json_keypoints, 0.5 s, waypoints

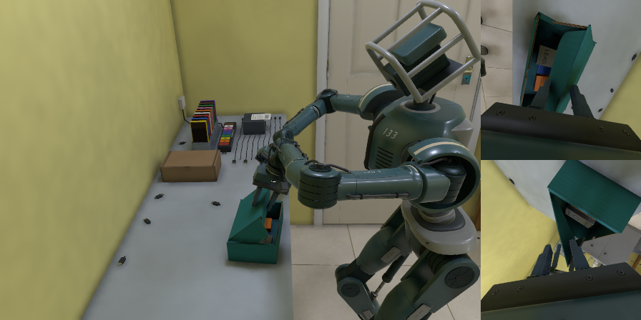R 476 -107 154, 41 82 -40, -71 1 -71, 35. L 478 13 148, 38 -1 -93, 93 -4 38, 39. Base. Camera 459 1055 874, 6 -88 -48, -100 -3 -7
{"right": {"points": [426.9, -205.5, 202.3, 495.0, -107.2, 173.5, 456.4, -106.9, 134.9]}, "left": {"points": [432.9, 14.3, 258.7, 505.3, 11.6, 158.6, 451.0, 13.8, 136.5]}, "base": [0.0, 0.0, 0.000]}

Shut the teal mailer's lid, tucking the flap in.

{"right": {"points": [381.6, -267.1, 222.1, 465.6, -181.7, 193.6, 431.4, -179.8, 151.0]}, "left": {"points": [433.4, 14.8, 257.3, 505.2, 12.2, 157.0, 451.7, 13.9, 135.3]}, "base": [-0.2, 0.1, 0.000]}
